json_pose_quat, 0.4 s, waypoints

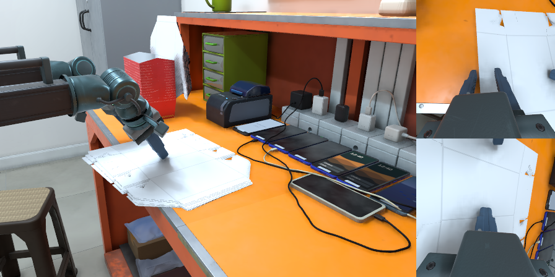R 560 675 20, 9 57 -82, 52 67 52, 0. L 444 775 21, 47 35 -81, 78 -60 19, 34. Camera 909 -61 366, -28 89 -36, 96 29 -1
{"right": {"position": [0.560, 0.675, 0.020], "rotation": [0.038, -0.273, -0.914, -0.298], "gripper": 0.000}, "left": {"position": [0.444, 0.775, 0.021], "rotation": [0.046, -0.842, -0.446, -0.301], "gripper": 0.034}}

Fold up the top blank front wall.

{"left": {"position": [0.444, 0.776, 0.019], "rotation": [0.041, -0.843, -0.448, -0.296]}}
